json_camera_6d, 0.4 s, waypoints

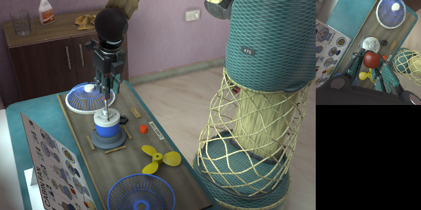R -154 -54 1081, -14 68 72, 77 -38 52, 28. Camera 864, 2 -81 -59
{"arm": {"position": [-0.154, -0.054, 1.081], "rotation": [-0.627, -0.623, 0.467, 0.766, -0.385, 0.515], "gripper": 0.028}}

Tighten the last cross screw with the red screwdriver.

{"arm": {"position": [-0.157, -0.051, 1.084], "rotation": [-0.507, -0.679, 0.531, 0.853, -0.310, 0.419], "gripper": 0.019}}
